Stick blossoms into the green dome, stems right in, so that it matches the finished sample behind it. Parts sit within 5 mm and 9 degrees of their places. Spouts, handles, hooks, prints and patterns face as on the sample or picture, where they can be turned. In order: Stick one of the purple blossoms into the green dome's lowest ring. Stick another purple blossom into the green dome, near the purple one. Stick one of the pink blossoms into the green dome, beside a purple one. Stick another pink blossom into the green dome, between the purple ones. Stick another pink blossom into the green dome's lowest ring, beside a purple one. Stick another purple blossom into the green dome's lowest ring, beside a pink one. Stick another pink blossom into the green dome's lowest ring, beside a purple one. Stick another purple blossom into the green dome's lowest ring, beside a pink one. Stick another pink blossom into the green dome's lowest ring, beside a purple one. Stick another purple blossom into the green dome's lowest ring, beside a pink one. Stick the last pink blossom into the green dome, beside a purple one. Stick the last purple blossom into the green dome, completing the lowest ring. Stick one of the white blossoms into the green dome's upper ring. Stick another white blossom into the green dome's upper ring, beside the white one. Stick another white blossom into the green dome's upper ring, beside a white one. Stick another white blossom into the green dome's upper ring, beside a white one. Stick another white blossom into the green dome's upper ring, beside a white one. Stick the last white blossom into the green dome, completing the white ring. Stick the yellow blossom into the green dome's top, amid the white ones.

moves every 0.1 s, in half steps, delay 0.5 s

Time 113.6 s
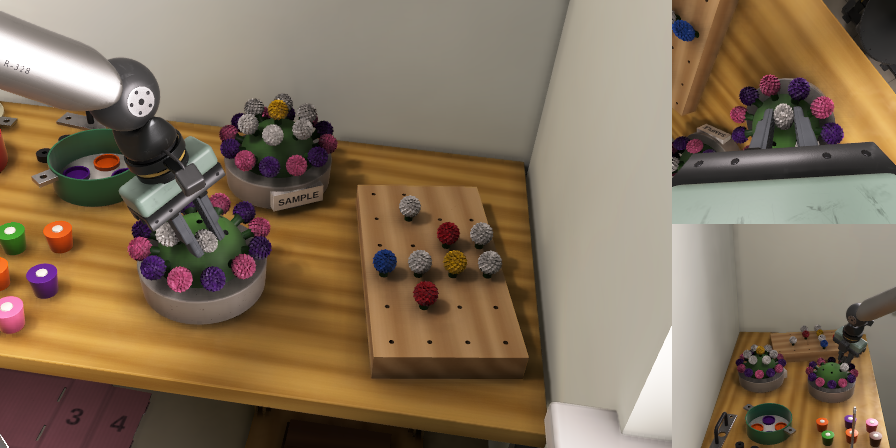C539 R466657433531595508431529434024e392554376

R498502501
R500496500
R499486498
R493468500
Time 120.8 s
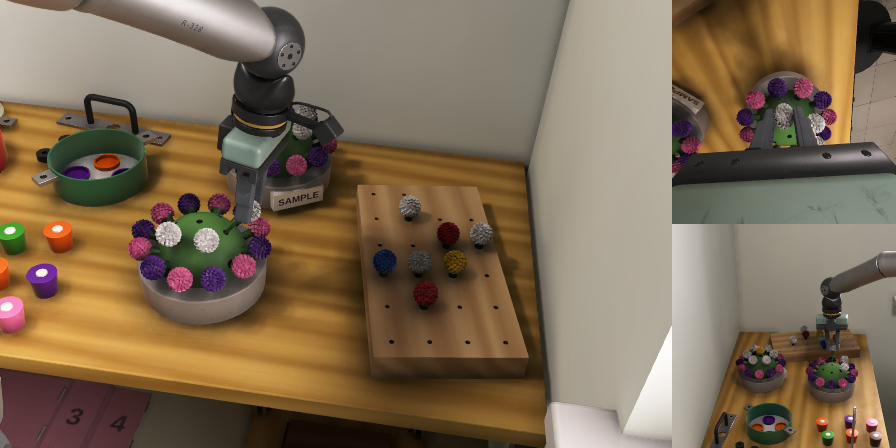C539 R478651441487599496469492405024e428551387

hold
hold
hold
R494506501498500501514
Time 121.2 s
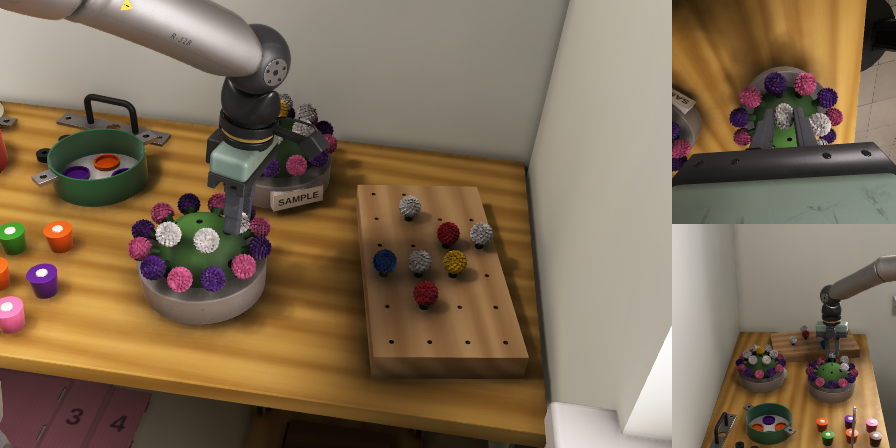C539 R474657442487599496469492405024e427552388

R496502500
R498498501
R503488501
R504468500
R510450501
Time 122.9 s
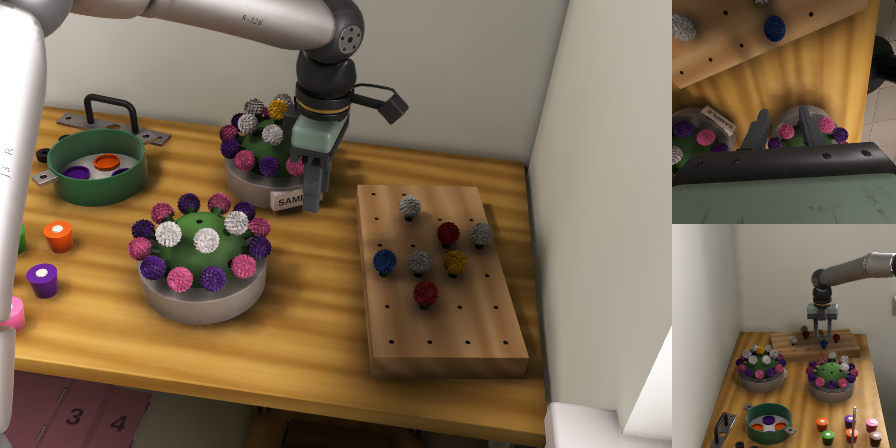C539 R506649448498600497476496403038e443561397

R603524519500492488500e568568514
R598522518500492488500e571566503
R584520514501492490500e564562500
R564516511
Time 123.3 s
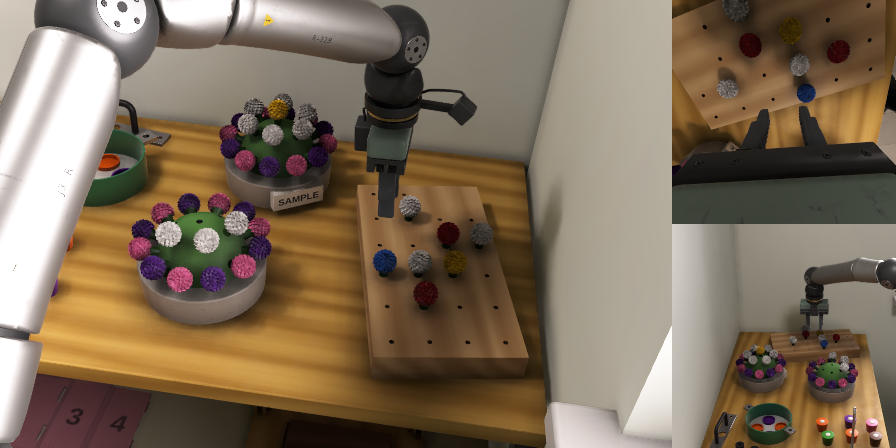C539 R530654452507600497482498402038e458574402

R535508508502498496500
R511504503
hold
hold
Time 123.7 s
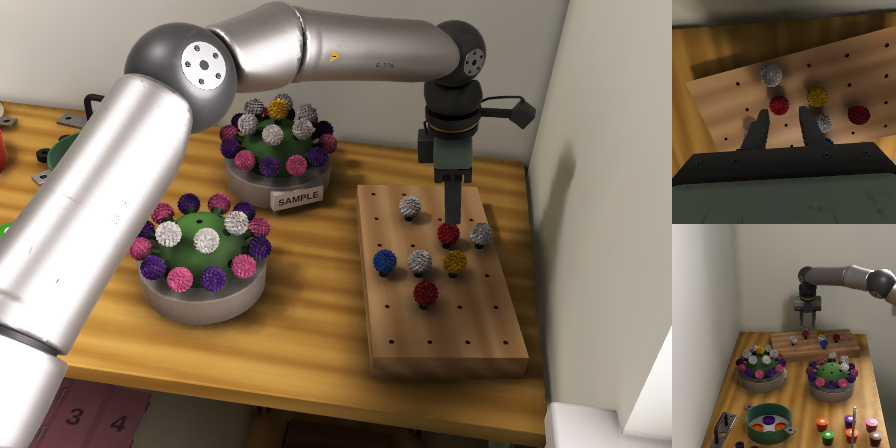C539 R552659456515599497488499401038e474589404

R503522501
R504544500
R504546500
R502532499
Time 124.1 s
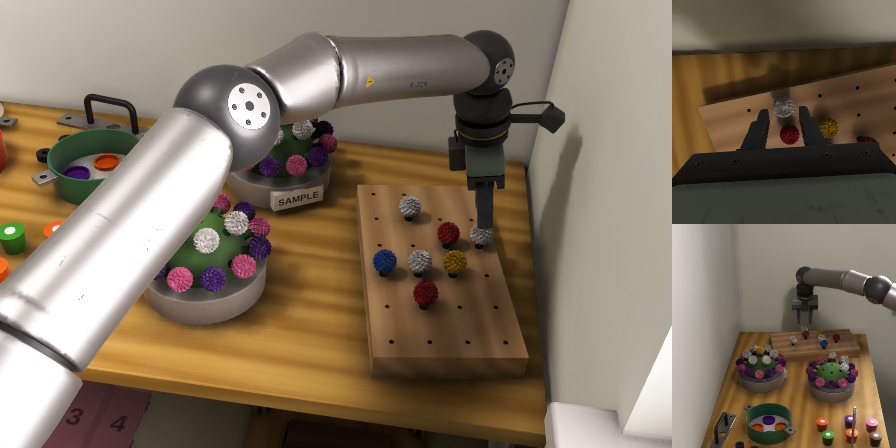C539 R559661457517598498490500401038e478593403

R502518499
R502510499500500500483
R500504500
hold
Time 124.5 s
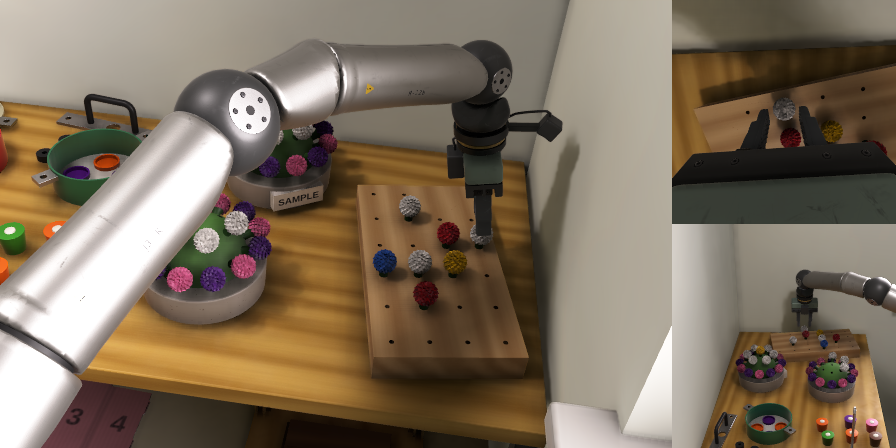C539 R560667457517599498490500401038e479596404

R500500500
R500492500
R500476500
R500458500500500500496
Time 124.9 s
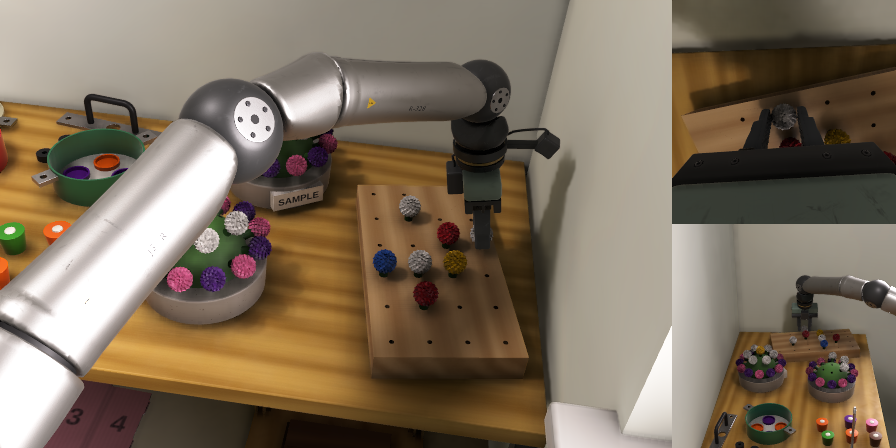C539 R560670457517598498490500401028e479597404

R500446500
R498438501498500501500
R488434500497496502500
R475436501494492506500
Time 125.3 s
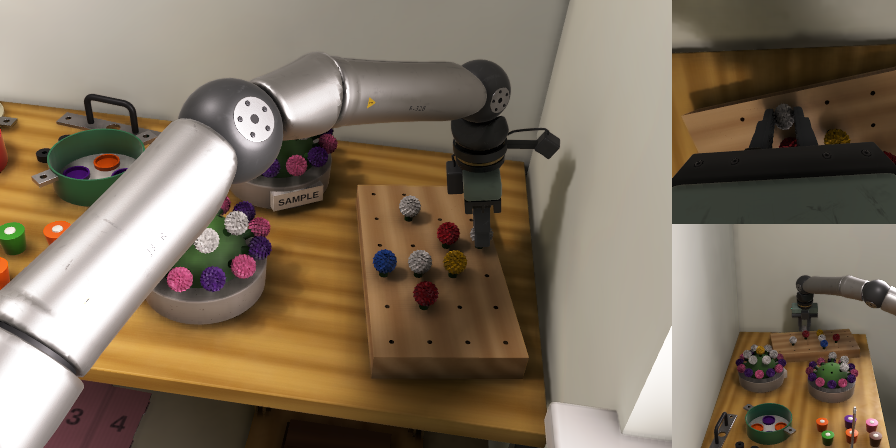C539 R560669457517598498490500401024e479596404

R455440503490488510500
R438452501487486514500
R420462502486484515500
R406472501486482515500
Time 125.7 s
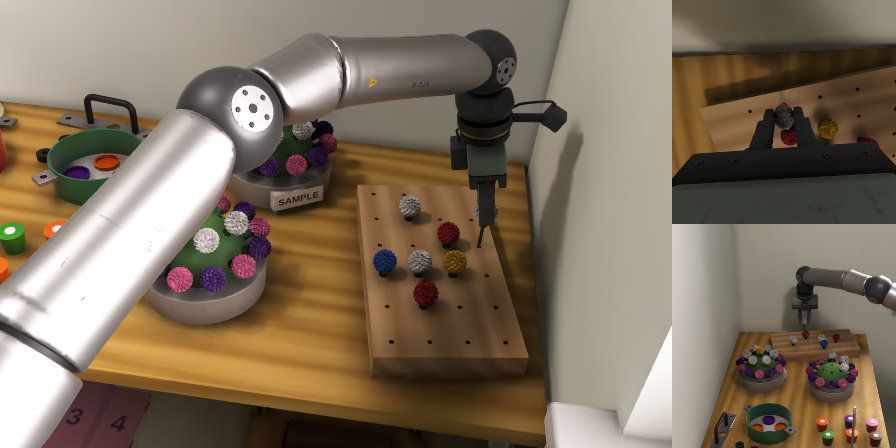C539 R559657457517599498490499401024e479591402

R395482503487482517500
R390488501487482517500e438470513
R388496502487482517500e437474511
R386500503488484519500e442476508
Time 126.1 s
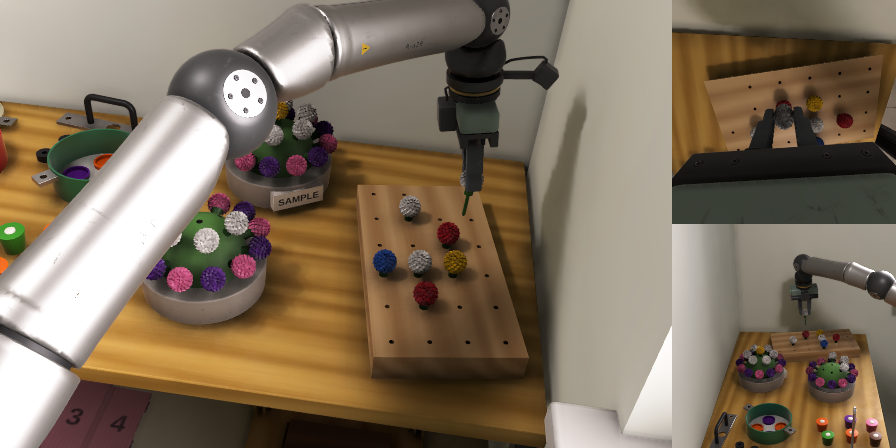C539 R548645457509599492500492400024e474586402

R388502502489484520500e447480505
R390506501490484519500
R390510501489484518500
R392514500490482519500
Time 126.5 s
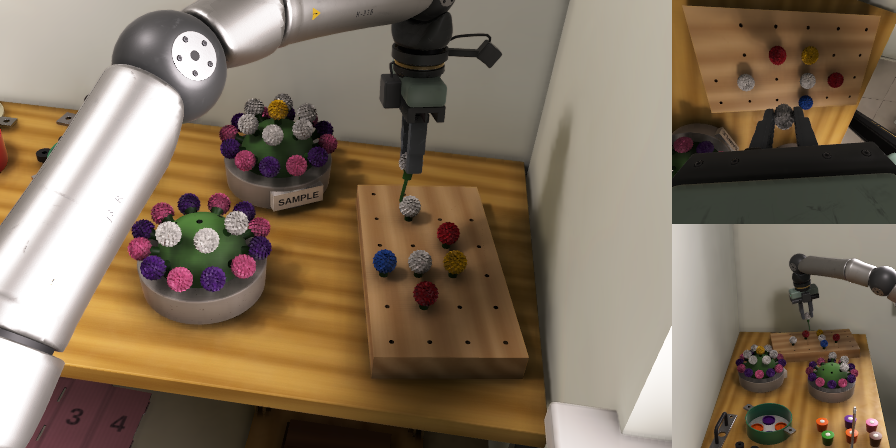C539 R525641458499598482516483403024e460578404

R402518501490484519500
R412520500490486519500
R429522497494488517500
R448520498495492512500
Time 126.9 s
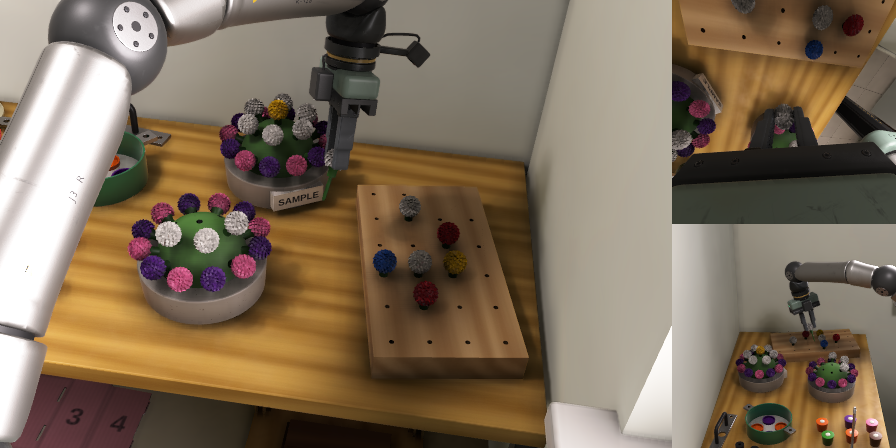C539 R500642458488596474530478407024e449573405

R471512498499496505500
hold
hold
hold
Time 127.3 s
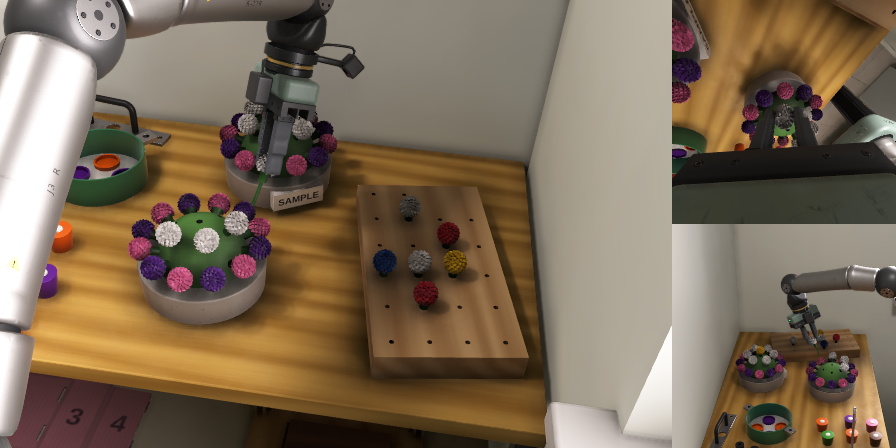C539 R479646458479591465545477414024e442573405

hold
R500500500
R497504499
R493510495
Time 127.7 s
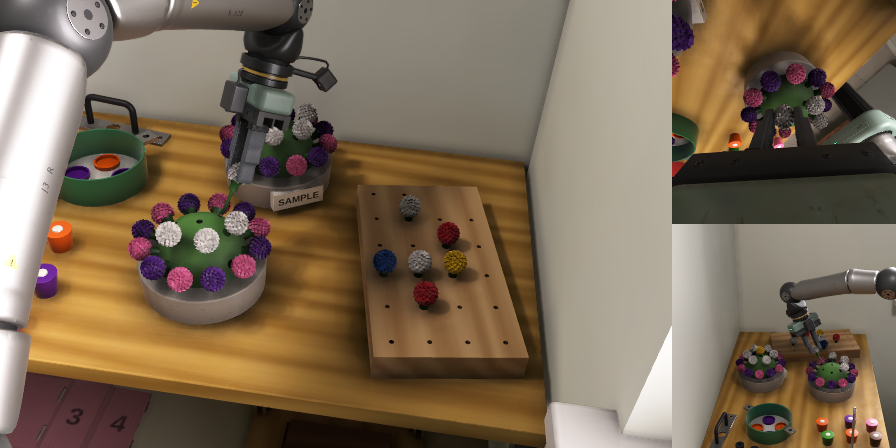C539 R474648458476590463548478415024e441573405

R490516490
R489522488
R488528486
R485532486
R485530486
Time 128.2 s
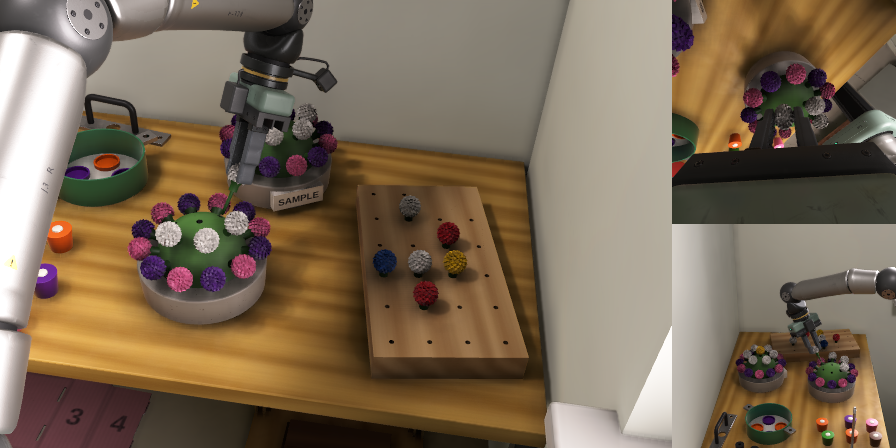C539 R473649458476590463548478415024e441572405

R488526486
R490518490e488504503
R494512494
hold
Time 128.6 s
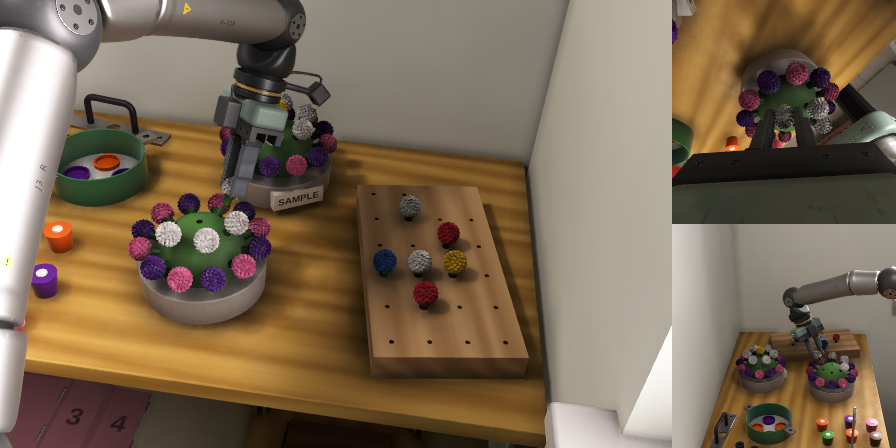C539 R471654455476590463548478415024e438571405

hold
R496508498498500501514
R497504499
R501496502
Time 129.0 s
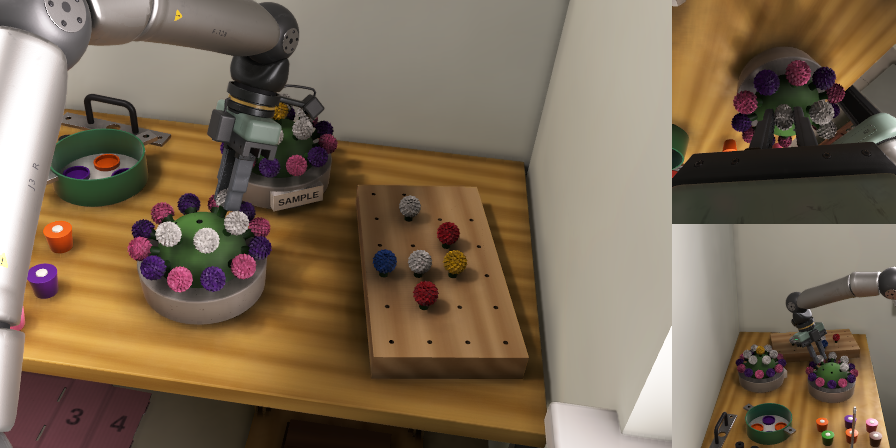C539 R470657453477590464548478415024e436571405

R504486502
R508468509
R513452515
R530460520505500497500
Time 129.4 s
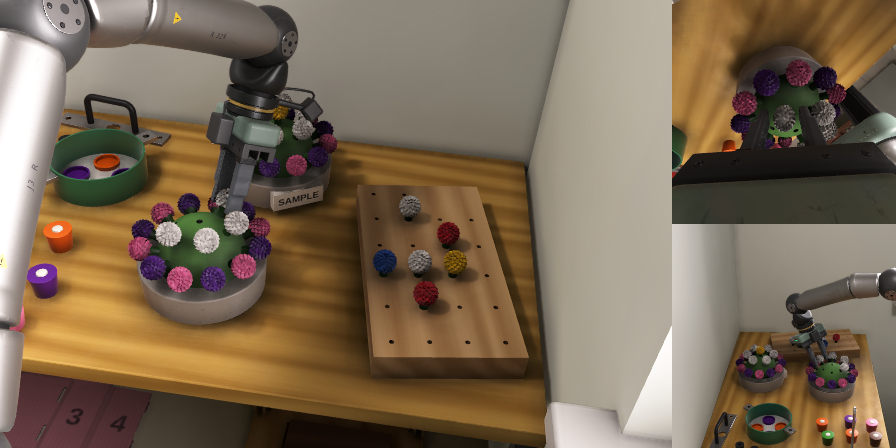C539 R469658453476590463548478415038e436572405

R549478520508498493500
R568492521515496489500
R580504523520496486500
R593512525521496484500
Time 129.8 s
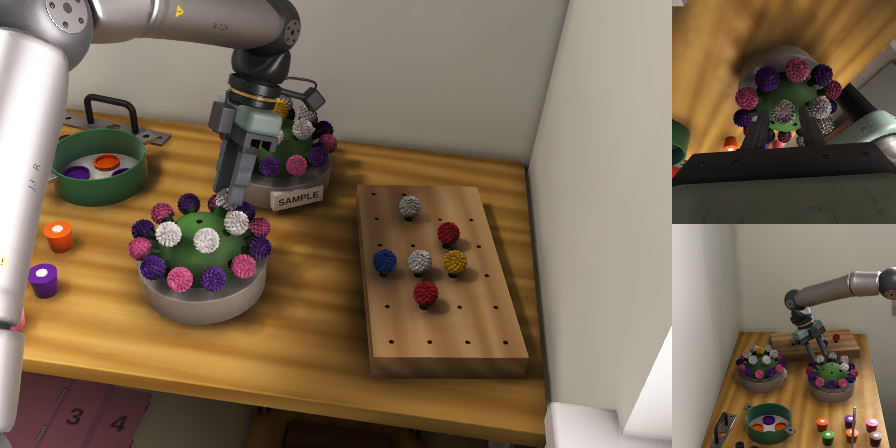C539 R471651455476590463548478415038e438571404

R601520527521496484500
R606524527522496483500
R605524525522496483500
R603526526522496483500
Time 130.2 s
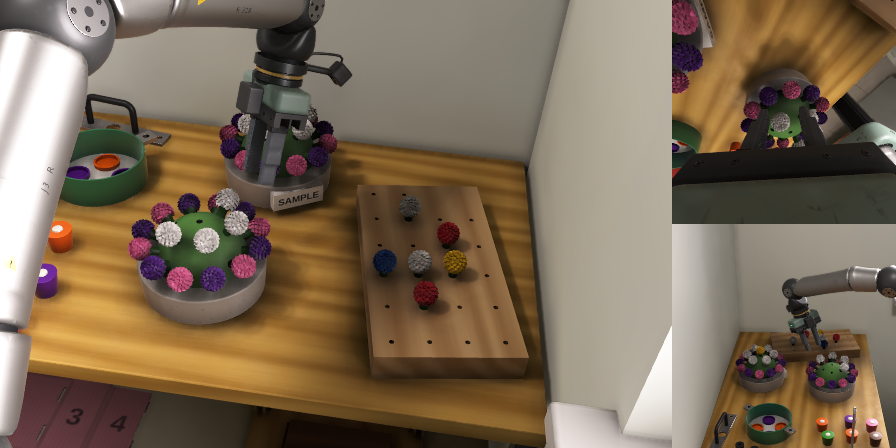C539 R485648460484595473548483414038e444572404

R602528525521496481500e534524506
R593526521521496481500e525520504
R580524519521494484500
R565518516517496486500
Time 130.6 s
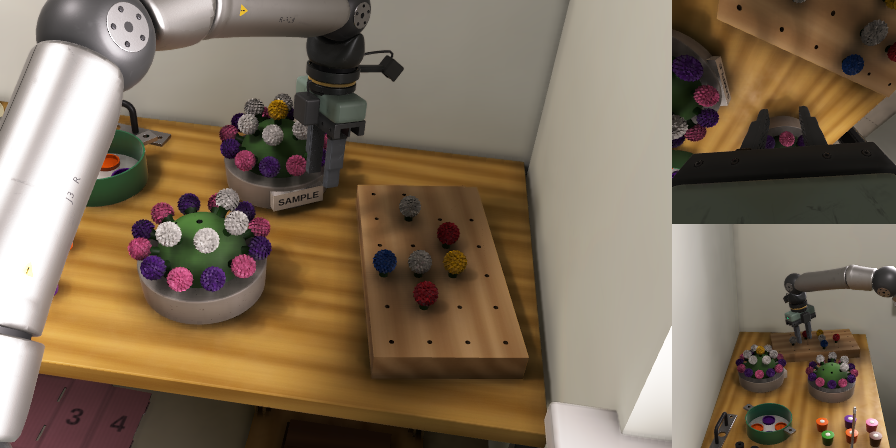C539 R507653466497599488549491413038e453576405

R549514513512498489500
R526508508
hold
R500500500502500499500
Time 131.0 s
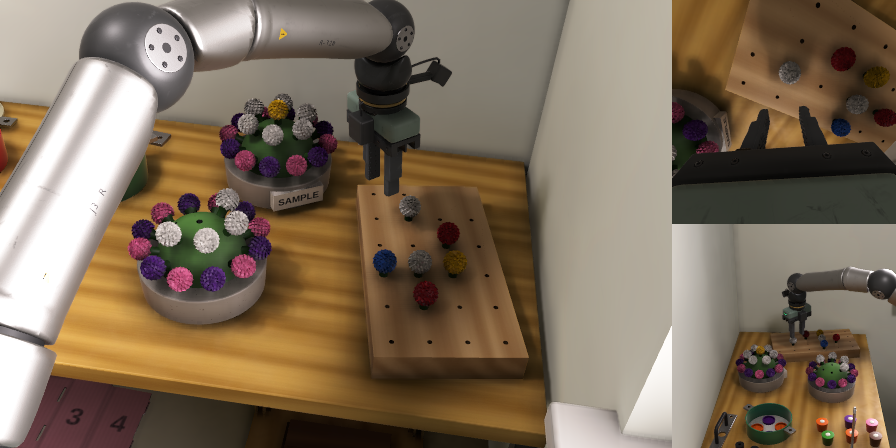C539 R528659470510599503552498414038e460581406

hold
hold
R501524502
R503544501
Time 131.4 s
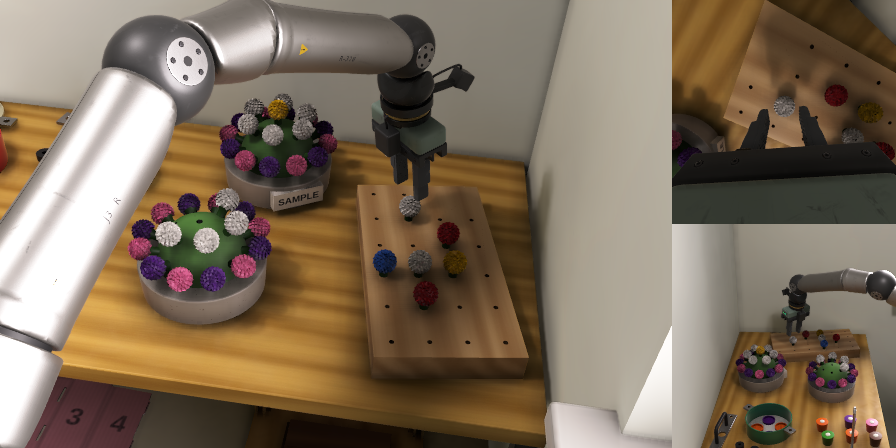C539 R535661472515599508552499415038e463583406

R504546500
R503532501
R501518502
R501510502500500500483
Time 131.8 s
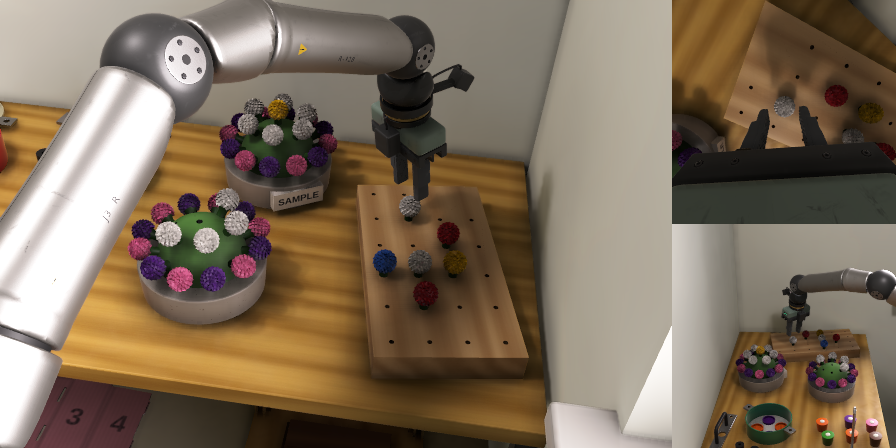C539 R535662472515598509552500415038e463583406

R500504500
R500502500
R500498500
R500492500
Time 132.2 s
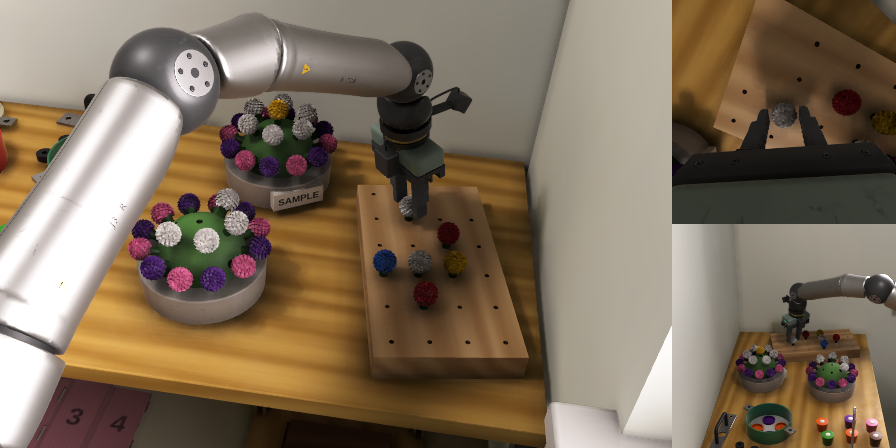C539 R535670473515598509552500415038e464586407

R500474500
R500458500
R500448500500500500496
R496442500
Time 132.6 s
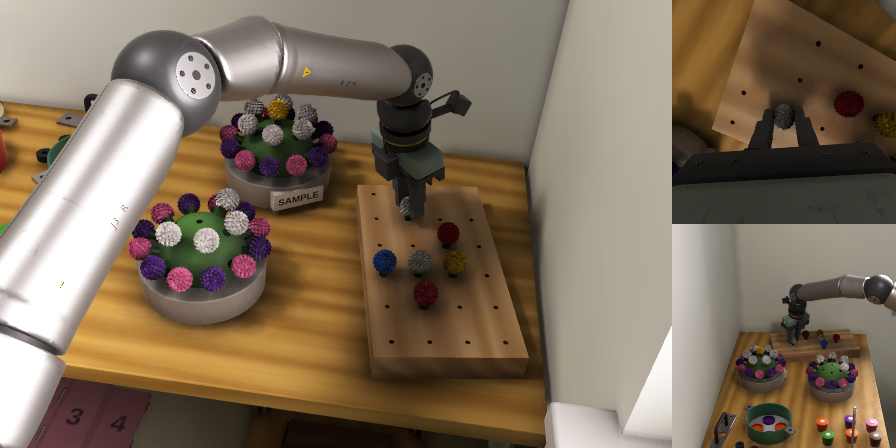C539 R535671473515598509552500415024e464587407

R469442502496498500500
R438450505489498497500
R415460505484496496500
R403466503480494493500e423482510
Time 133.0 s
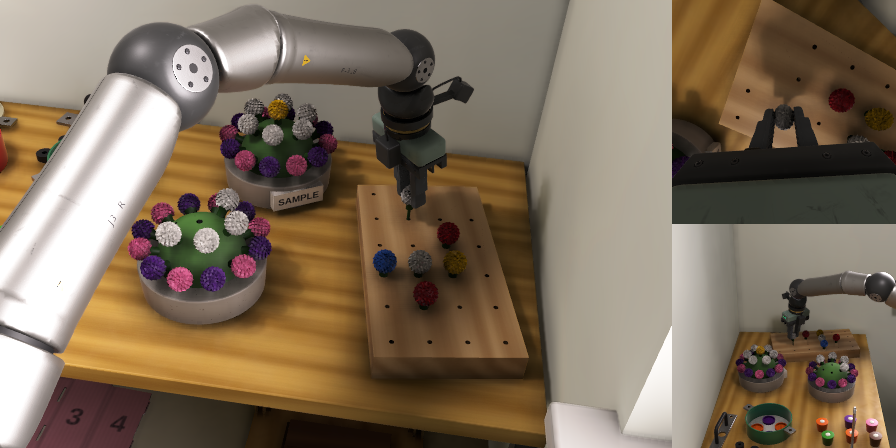C539 R535662473515598509552500415024e464583406

R396470504477494492500e419490512
R393476506478494494500e427496510
R395480503476496495500
R393484499476496495500
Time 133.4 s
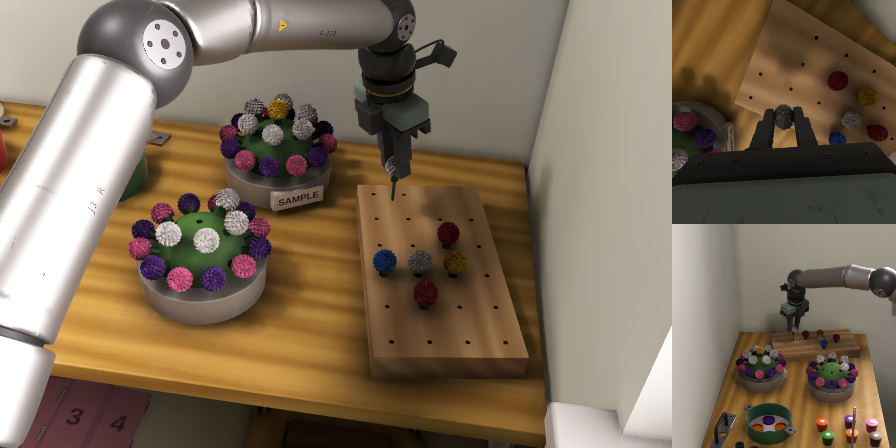C539 R523651473517599503554493416024e455577405

R393488499476494495500
R393490495476494495500
R393496490476494495500
R395500482476494495500
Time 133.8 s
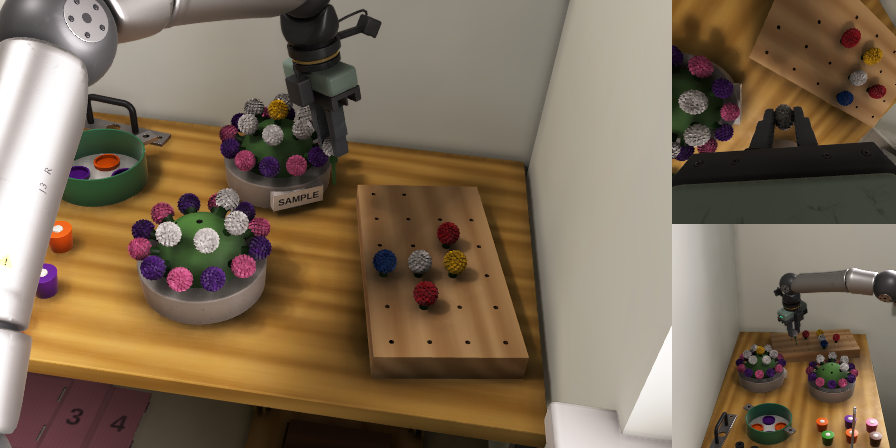C539 R500646474522597487557477421024e438575407

R406508473477494497500
R419516464479496496500
R443522457482498497500e446500487
R463522456487498498500
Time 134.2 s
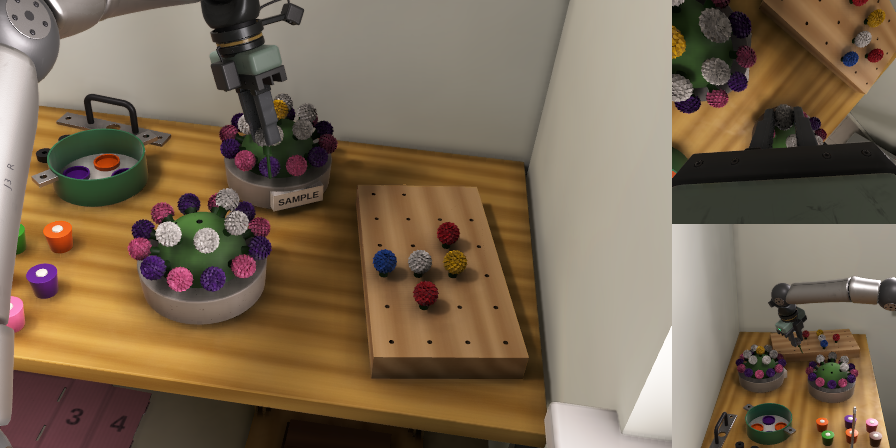C539 R476643473527592471559461429024e425577408

R482514473
R495504491
hold
hold
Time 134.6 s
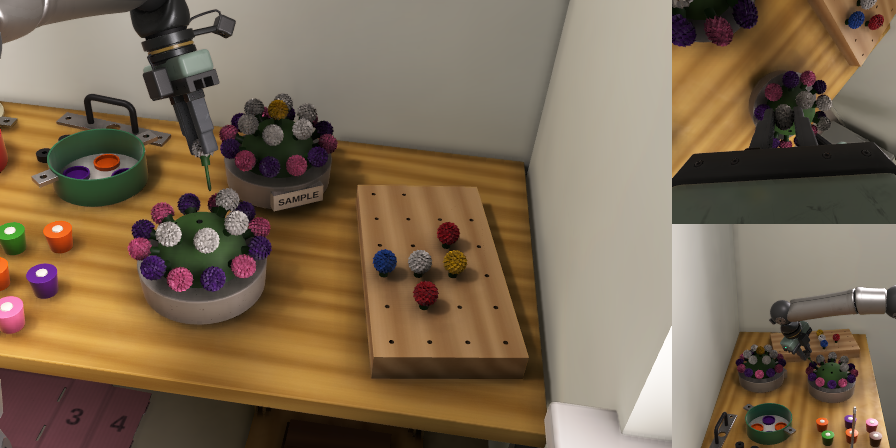C539 R459646465531586459560449438024e412577406

R501506495
R502514487
R503520485
R504524484
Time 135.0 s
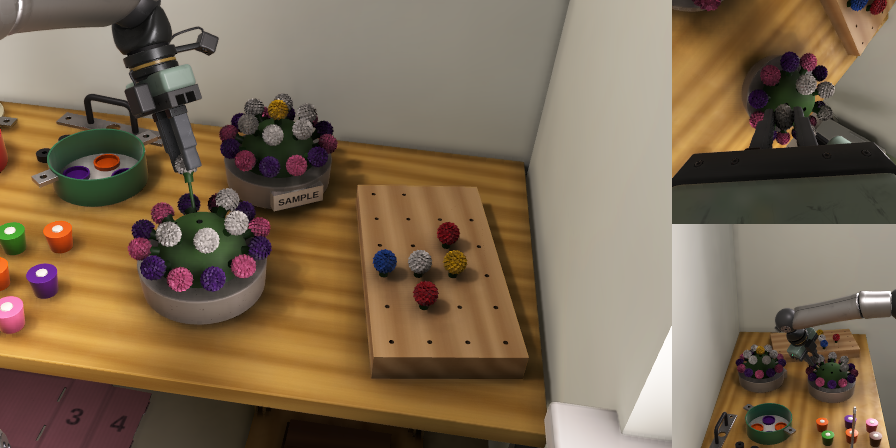C539 R457648462531584457560447440024e409576405

R505530481
R507534480
R505530481
R505524485
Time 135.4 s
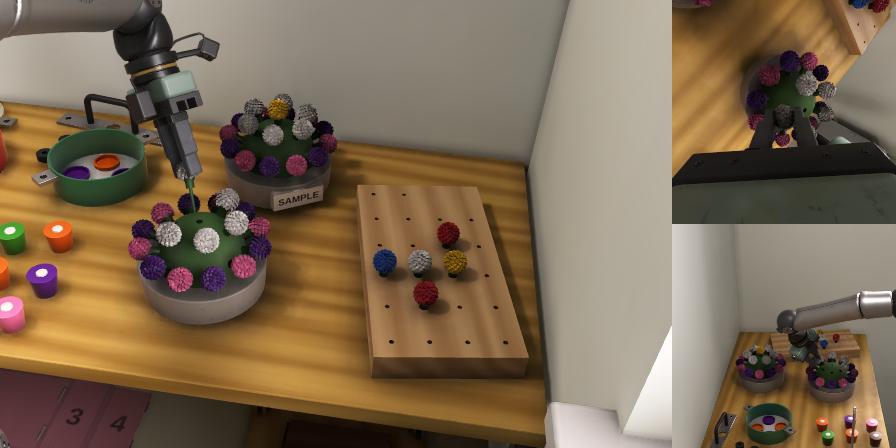C539 R457651460532584457560447440024e408575404

R503514489
hold
hold
R501506497498500501514
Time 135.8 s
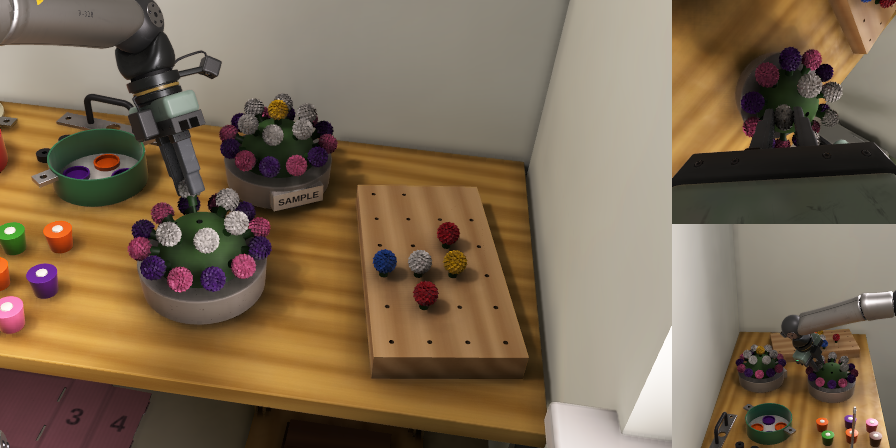C539 R458656456532585457560447440024e407575403

R501504497
R500500500
R498488504
R493470511
R492454518
